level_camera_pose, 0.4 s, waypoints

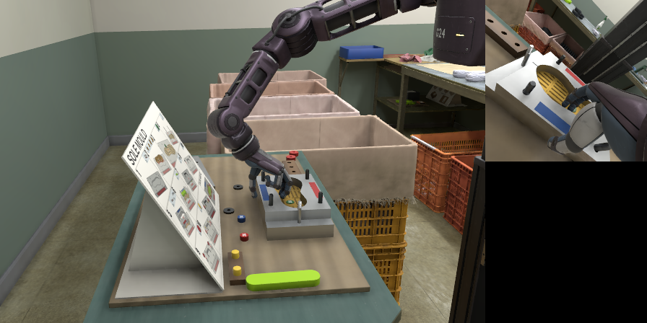R 51 422 958, -1 100 2, 100 1 7, 51, tips 13 7 104, 19 70 105, 5 71 105, -9 34 52, -18 33 47. Base. Camera 483, -1 34 94, 100 2 0
R513605489499600502600501507051t500500500i500500500m500500500r500500500l500500500 B500500500

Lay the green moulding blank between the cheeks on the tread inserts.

R513605489499600502600501507049t500501500r500500503l500500502
